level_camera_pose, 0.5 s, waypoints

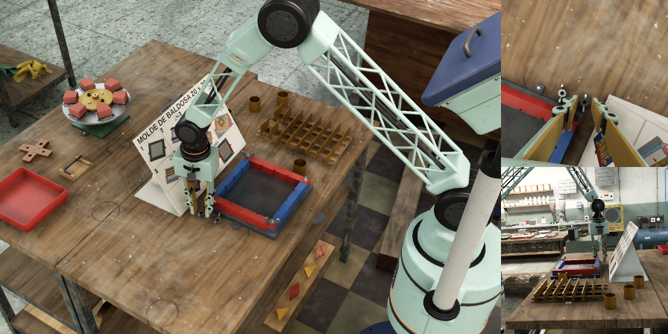R -165 1366 1282, 0 100 0, -96 0 28, 37. Base. Camera 1403, 0 68 73, 100 0 0
R459842571500600500404500528037 B500500500

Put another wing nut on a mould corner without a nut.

R459844570500600500404500528009
